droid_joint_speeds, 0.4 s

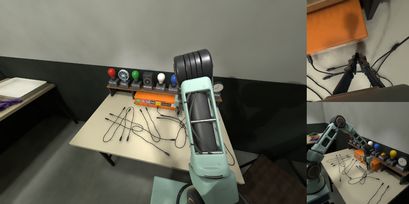R joints -24 44 -24 98 27 33 -13, 589 53 868, 17 -1 -99, -2 -100 1, 11. Torso joints 371. Base. Camera 2 151 1512, 72 14 -68, 19 -98 0

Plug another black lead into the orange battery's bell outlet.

[0.05, 0.08, 0.03, -0.11, 0.01, 0.03, -0.02, 1.00, 0.000, 0.000, 0.000, 0.000]
